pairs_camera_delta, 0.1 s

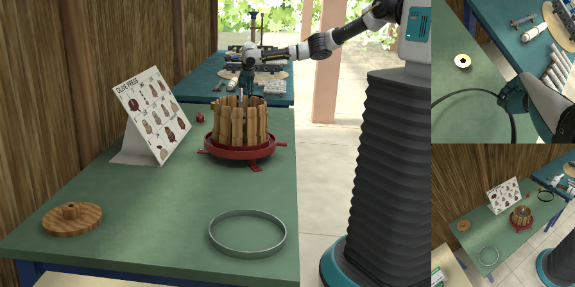R 138 -233 1953, 4 100 5, -12 -4 99, 0, tips 17 43 124, 21 54 125, 3 51 125, -12 45 120, -27 50 110. Base. Camera 560, 0 -93 -36

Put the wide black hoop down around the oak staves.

position x=-17 y=-24 z=-47 rotation rx=-0.8 ry=-1.9 rz=-0.7 thumb thumb_x=+3 thumb_y=+41 thumb_z=-26 index index_x=-1 index_y=-25 index_z=-13 middle middle_x=+2 middle_y=-13 middle_z=-7 ring ring_x=+0 ring_y=+1 ring_z=+1 little little_x=+0 little_y=+0 little_z=+0 | base forward=+0 left=+0 turn_left=+0.0
